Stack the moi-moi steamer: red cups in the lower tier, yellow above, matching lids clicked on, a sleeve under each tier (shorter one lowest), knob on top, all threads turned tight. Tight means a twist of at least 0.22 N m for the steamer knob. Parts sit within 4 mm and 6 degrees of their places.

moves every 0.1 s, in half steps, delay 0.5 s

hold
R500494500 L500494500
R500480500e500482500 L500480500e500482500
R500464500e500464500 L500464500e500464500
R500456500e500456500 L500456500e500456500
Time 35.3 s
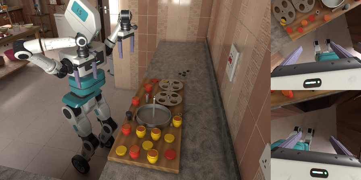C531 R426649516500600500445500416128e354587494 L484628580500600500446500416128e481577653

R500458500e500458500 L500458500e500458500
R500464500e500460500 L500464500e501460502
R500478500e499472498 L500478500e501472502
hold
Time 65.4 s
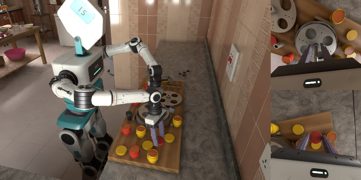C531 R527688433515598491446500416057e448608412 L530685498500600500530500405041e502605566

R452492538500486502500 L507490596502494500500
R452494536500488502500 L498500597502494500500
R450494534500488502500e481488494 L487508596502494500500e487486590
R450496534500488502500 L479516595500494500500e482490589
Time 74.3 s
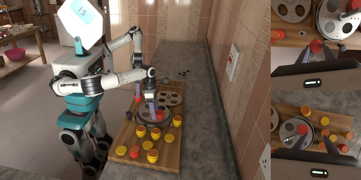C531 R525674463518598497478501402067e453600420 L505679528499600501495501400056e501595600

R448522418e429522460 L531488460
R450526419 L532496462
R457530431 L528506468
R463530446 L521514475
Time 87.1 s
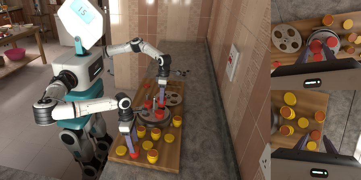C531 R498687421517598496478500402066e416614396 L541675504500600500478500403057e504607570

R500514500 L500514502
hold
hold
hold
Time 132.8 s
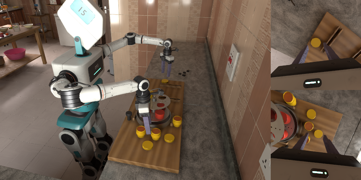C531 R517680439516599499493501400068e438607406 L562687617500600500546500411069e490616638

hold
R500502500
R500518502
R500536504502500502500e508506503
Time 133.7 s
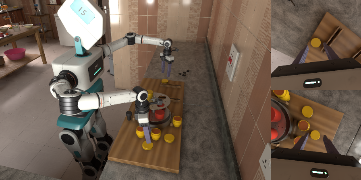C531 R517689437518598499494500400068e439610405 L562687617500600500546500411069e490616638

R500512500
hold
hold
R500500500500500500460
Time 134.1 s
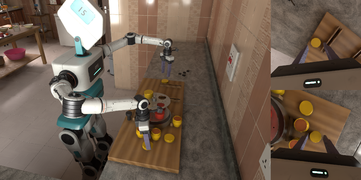C531 R517701437517599500495501400068e441615405 L562687617500600500546500411069e490616638

R500500500500500500460
R500500500500500500460
hold
hold
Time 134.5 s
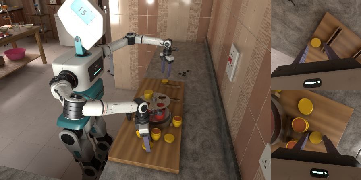C531 R517703437517599500495501400068e441615405 L562687617500600500546500411069e490616638

R500500500500500500460
R500500500500500500490
R500494500500500500490
R500484500500500500490
R500468500
R498454504
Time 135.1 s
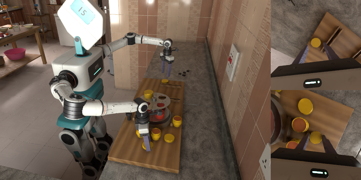C531 R517703437517599500495501400057e441615405 L562687617500600500546500411069e490616638

R492440517
R486432532e495466507
R478438553e499462510
R472452568
R472480566
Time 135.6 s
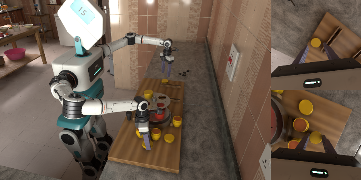C531 R517698437517599500495501400057e439613405 L562687617500600500546500411069e490616638

R475506557
R484520538
R492524521
R497516508
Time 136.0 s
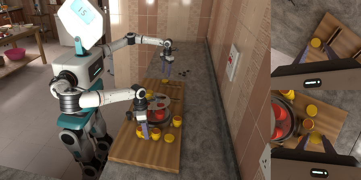C531 R513684446517598499495500400057e439606407 L562687617500600500546500411069e490616638

hold
hold
R500510500
R502520500
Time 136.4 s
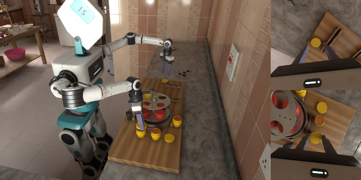C531 R509686457517599499495500400057e442606408 L562687617500600500546500411069e490616638

R502522500
R500518500
R500518500
R500520500
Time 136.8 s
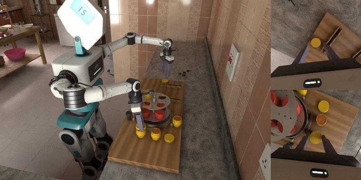C531 R508687457517599500495501400057e442606408 L562687617500600500546500411069e490616638

R502524500
R502532498 L502502500
R502532498
R500528500
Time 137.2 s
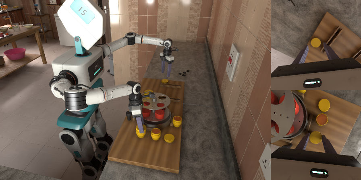C531 R508692457517599500495501400057e443608408 L562687617500600500546500411069e490616638

R500514500
R498502500e496496498
R498492500e496490500
R498482500500500500500e494486501
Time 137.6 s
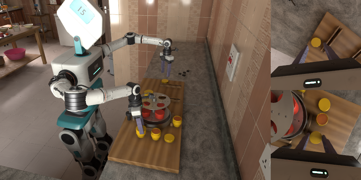C531 R509693457518598499494500400057e443609408 L562687618500600500546500411069e490616638

R500464500
R500448500
R500428504
R497416512
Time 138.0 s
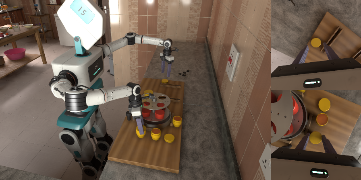C531 R509693457517598500495501400057e443608408 L562687618500600500546500411069e490616638

R496410531
R495410545e510454529
R497418559e517452538
R499426573e523456544
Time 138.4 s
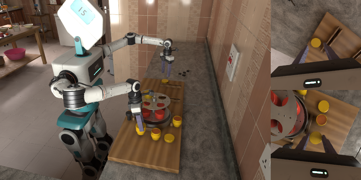C531 R508684457518598500495501400057e440604409 L562687617500600500546500411069e490616638

R504440582e533460552
R514454585e539464560
R527478573e543480557
R539500556e540496550
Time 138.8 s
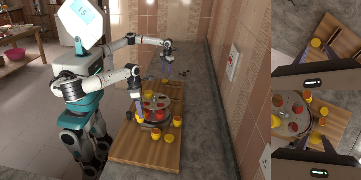C531 R508664465518598500494501400057e442594414 L562687617500600500546500411069e490616638

R538516532e530506531
R529518511
R516510500
hold
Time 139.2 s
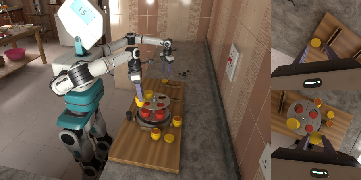C531 R509652483517599499495500400057e451587427 L562687618500600500546500411069e490616638

hold
hold
R500518500
R500536500500498498500
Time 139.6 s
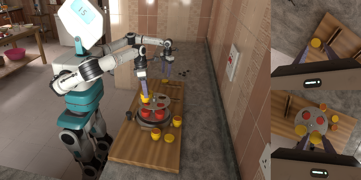C531 R517655488517599500494501400057e456588432 L562687617500600500546500411069e490616638

R500540500
R500532500502500500500
R500524500
R500514500500500500514
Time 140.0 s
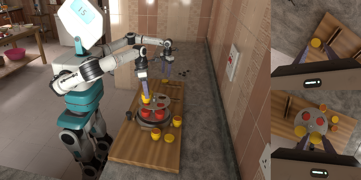C531 R517656488518598500495501400057e456589432 L562687618500600500546500411069e490616638

hold
R498502502
hold
hold
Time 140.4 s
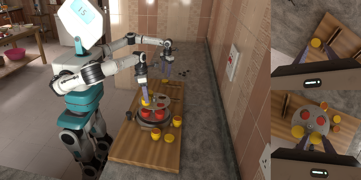C531 R517664488518598500495501400057e457592430 L562687618500600500546500411069e490616638

hold
hold
R500494500
R500484498
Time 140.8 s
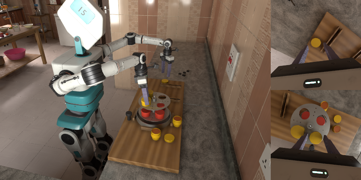C531 R517665489518598500495501400071e457592430 L562687618500600500546500411069e490616638

R502468498500502500500
R505458493500504502500
R523464471500508504500e497490506
R540480447501512506500e502500504
R552500433501514508500
R556518429501514508500
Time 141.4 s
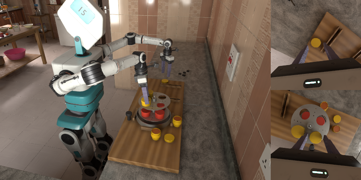C531 R517661488518598500495501400071e457591431 L562687618500600500546500411069e490616638

R556532429499514508500
R554540429499516506500
R550548434501516506500
R549556436501514506500
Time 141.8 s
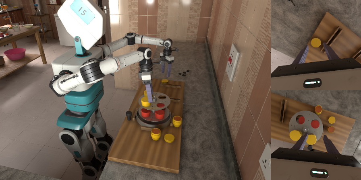C531 R525656478514599500487501401071e457592431 L562687618500600500546500411069e490616638

R547564442501514506500
R542568451501516506500
R530568462501514506500
R519562476500510504500
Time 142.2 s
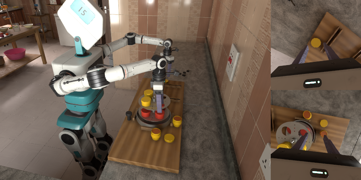C531 R536665463507600499475501403071e463600433 L562687618500600500546500411069e490616638

R512548486500506502500
R505534495498504500500
R502518500
hold
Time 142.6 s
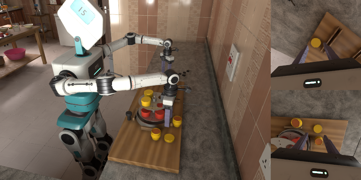C531 R545679452501600500465501406071e470611439 L562687618500600500546500411069e490616638

hold
hold
R500518498
R500538498502502500500
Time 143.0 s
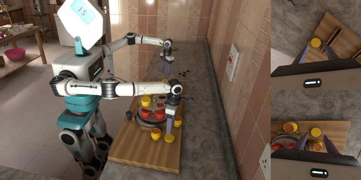C531 R546687450499600500462500408071e472616440 L562687618500600500546500411069e490616638

R500552500
R500558500
R500550500
R500536500
R502522500
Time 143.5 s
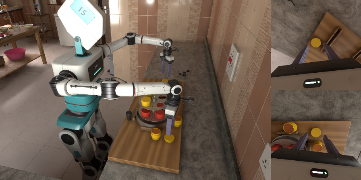C531 R546690450500600500461500408071e472618440 L562687618500600500546500411069e490616638

R500514500
hold
hold
hold
